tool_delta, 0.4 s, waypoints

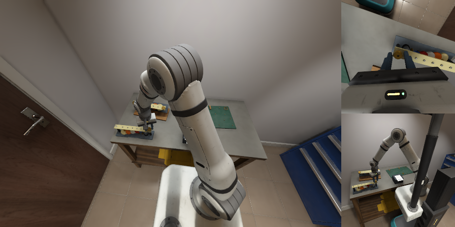R -144 648 403, 0 100 0, -96 0 -26, 32. Base. Head 8 51. Camera 746, 0 77 63, 100 0 0

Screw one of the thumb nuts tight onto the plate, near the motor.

R500500500500500500468 B500500500 E500500
